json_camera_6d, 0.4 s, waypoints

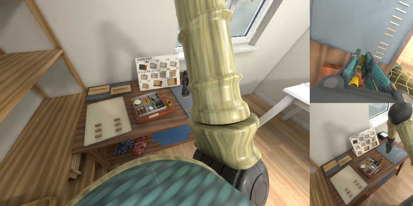R 245 -78 819, 0 69 72, 33 68 -65, 13. Head -33 46. Camera 651, 0 -70 -72
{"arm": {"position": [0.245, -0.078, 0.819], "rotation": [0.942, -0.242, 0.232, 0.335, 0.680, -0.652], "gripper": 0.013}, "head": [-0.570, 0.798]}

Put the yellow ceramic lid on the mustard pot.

{"arm": {"position": [0.167, -0.066, 0.786], "rotation": [0.920, -0.285, 0.269, 0.391, 0.658, -0.643], "gripper": 0.007}, "head": [-0.568, 0.798]}
